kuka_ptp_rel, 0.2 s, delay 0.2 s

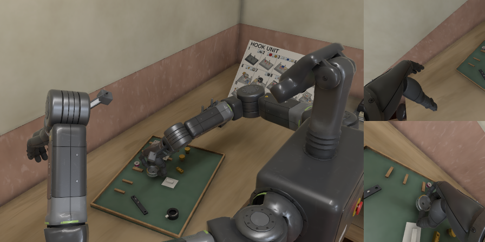R joints 82 20 -93 94 43 -77 82, 535 -12 23, 0 0 -100, 100 0 0, 25, tips 16 19 106, 17 74 107, 7 44 65, -9 41 57, -21 40 52. L joints 88 57 -42 102 71 -105 33, 480 334 325, 0 0 -100, -100 0 0, 96, tips 15 12 123, 21 -106 124, 4 -106 125, -13 -107 122, -28 -104 102. Torso joints 287. Base. Camera -129 634 845, 53 -65 -55, -78 -63 -1

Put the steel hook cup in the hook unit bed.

R: PTP_REL {A1 0.68, A2 6.26, A3 0.60, A4 2.97, A5 1.34, A6 1.62, A7 -3.06}
R: GRIP(10.4)
R: SET_middle({middle_x 0.0, middle_y 1.0, middle_z -0.6})
R: SET_little({little_x -0.3, little_y 0.9, little_z -0.7})
L: PTP_REL {A1 -0.11, A2 -0.02, A3 -0.04, A4 0.04, A5 -0.05, A6 0.07, A7 0.04}
